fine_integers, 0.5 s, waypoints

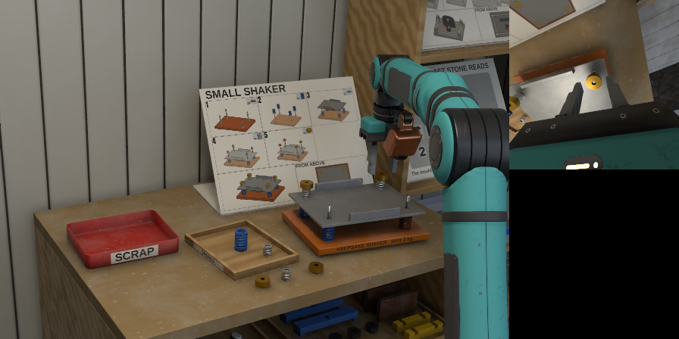R 655 -511 120, 0 0 -100, -46 -89 0, 43. Camera -315 905 762, 65 -67 -36, -71 -71 3
65529,-51139,12012,-30497,7468,5,4310

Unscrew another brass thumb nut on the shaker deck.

65628,-51172,10421,-30886,5717,28,310
